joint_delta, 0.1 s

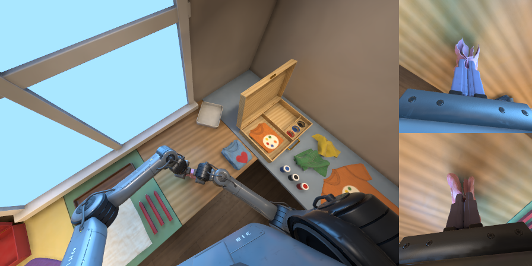R joints -15 8 -30 108 -17 -87 -3, 284 -63 134, 4 6 -100, -77 64 1, 5. L joints 48 15 -86 84 -74 -35 22, 344 10 135, -5 -6 -100, 77 -64 0, 4. Torso joints 637. Base. Head -25 67. Camera 213 -24 966, 36 -17 -92, -42 -91 0

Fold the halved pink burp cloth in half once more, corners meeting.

R510478533486455498431501 L491508517504497487567497 B500500500
